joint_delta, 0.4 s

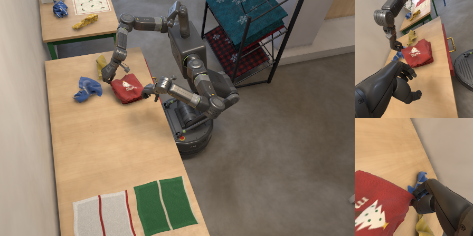R joints 112 6 -95 81 73 -81 52, 561 43 891, -8 -27 -96, 93 33 -17, 0, tips 13 48 121, 20 59 126, 4 57 125, -13 51 122, -27 52 110. L joints 96 91 -62 122 120 -77 -26, 359 315 963, 0 0 -100, -50 87 0, 40, tips 15 -20 124, 21 -74 125, 4 -74 125, -12 -74 121, -28 -76 110. Torso joints 173. Base. Camera 690 1542 2383, -24 -57 -78, -95 31 6

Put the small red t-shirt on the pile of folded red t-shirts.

R520468454499480466496500t506526485i500477490m501490495r500500500l500500500 L498500498500499502499499t500499500i500501500m500500500r500500500l500500500 T501 B500500500
